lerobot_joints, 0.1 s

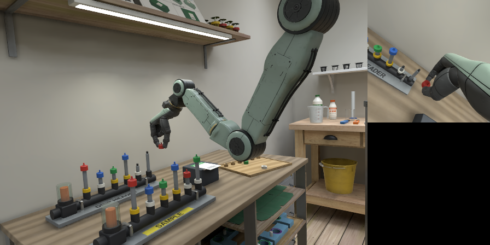R joints 25 24 107 5 -93 -6, 649 -222 186, 3 -2 -100, 96 -29 3, 9, tips 19 36 149, 21 74 150, 8 54 76, -14 51 68. Torso joints 655. Base. Camera 102 762 378, 40 -91 -10, -92 -40 -6
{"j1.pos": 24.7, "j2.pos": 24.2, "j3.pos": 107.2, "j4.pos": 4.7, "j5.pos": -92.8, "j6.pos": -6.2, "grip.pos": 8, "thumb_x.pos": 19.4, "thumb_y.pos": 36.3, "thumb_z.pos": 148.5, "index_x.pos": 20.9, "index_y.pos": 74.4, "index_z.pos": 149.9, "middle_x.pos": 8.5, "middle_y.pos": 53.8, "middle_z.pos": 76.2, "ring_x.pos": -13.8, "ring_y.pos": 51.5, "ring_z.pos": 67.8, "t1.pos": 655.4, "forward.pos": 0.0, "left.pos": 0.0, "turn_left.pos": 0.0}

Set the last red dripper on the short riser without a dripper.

{"j1.pos": 19.0, "j2.pos": 26.8, "j3.pos": 103.5, "j4.pos": 1.4, "j5.pos": -91.2, "j6.pos": -2.0, "grip.pos": 0, "thumb_x.pos": 21.3, "thumb_y.pos": 47.9, "thumb_z.pos": 145.5, "index_x.pos": 23.3, "index_y.pos": 62.7, "index_z.pos": 147.1, "middle_x.pos": 8.4, "middle_y.pos": 52.9, "middle_z.pos": 76.7, "ring_x.pos": -13.8, "ring_y.pos": 50.7, "ring_z.pos": 68.3, "t1.pos": 655.4, "forward.pos": 0.1, "left.pos": 0.0, "turn_left.pos": 0.0}
